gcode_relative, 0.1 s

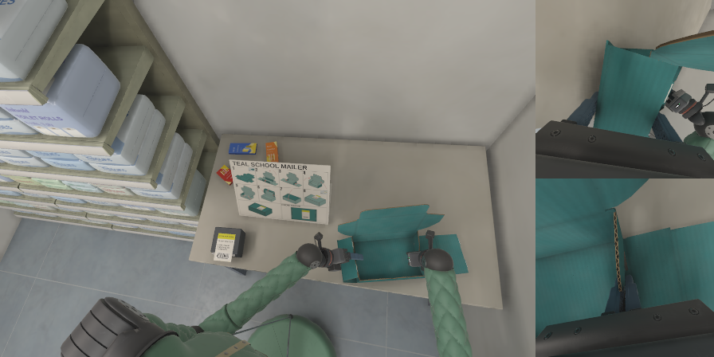R 699 -278 19, 24 19 -95, 57 -82 -2, 5. L 553 -74 79, 40 -58 -70, 40 -58 71, 79. Base. Camera 324 -118 1325, 27 36 -89, 50 -84 -19

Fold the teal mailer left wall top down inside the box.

T1 G91 G1 X0.0 Y0.0 Z0.0 A0.0 B0.0 C0.0 S0.0
T2 G91 G1 X-0.3 Y0.4 Z0.0 A-0.3 B-0.1 C0.0 S110.0
